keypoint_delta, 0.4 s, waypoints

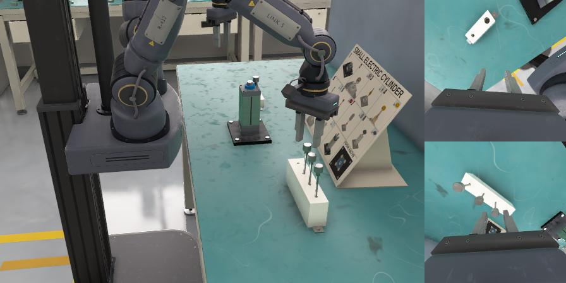R 219 514 947, 0 100 0, -74 0 67, 35. L 27 456 1556, 0 100 0, -62 0 -78, 43. Base. Camera 680, -1 48 88, 100 1 0

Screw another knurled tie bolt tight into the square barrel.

R499516500475499523528500476 B500500500
